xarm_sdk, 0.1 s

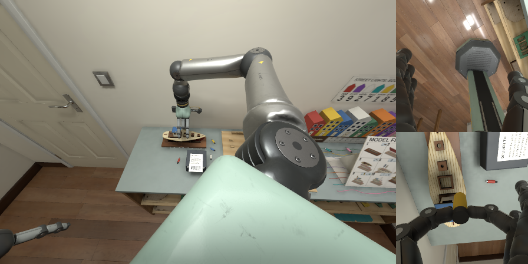R 494 -424 218, -2 3 -100, -59 80 4, 14, tips 0 -19 128, 23 77 145, 0 13 130, -23 77 145. L 433 222 303, 0 0 -100, 0 -100 0, 126, tips 0 76 145, 23 -74 147, 0 -74 147, -23 -74 147. Base. Head -51 49. Camera 105 -62 767, 41 -51 -75, -78 -63 0
right.set_servo_cartesian([494.0, -423.8, 218.1, 177.9, -0.2, -143.6])
right.set_gripper_position(96)
right.move_thumb(0.0, -18.8, 128.4)
right.move_index(23.0, 77.4, 145.5)
right.move_middle(0.0, 13.2, 130.0)
right.move_ring(-23.0, 77.5, 145.2)
left.set_servo_cartesian([432.7, 222.0, 302.5, -179.9, 0.1, 0.1])
left.set_gripper_position(850)
left.move_thumb(0.0, 75.7, 144.9)
left.move_index(23.0, -74.0, 146.5)
left.move_middle(0.0, -74.0, 146.6)
left.move_ring(-23.0, -74.0, 146.5)
base.move(0.0, 0.0, 0.0)
head.move(-50.9, 48.7)

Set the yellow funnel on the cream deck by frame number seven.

right.set_servo_cartesian([541.5, -400.4, 217.3, 178.0, 0.0, -143.6])
right.set_gripper_position(0)
right.move_thumb(0.0, -11.0, 124.3)
right.move_index(23.0, 77.3, 145.6)
right.move_middle(0.0, -0.6, 121.8)
right.move_ring(-23.0, 77.4, 145.3)
left.set_servo_cartesian([432.2, 222.1, 302.7, -180.0, 0.2, 0.1])
base.move(0.1, 0.0, 0.0)
head.move(-50.8, 48.7)
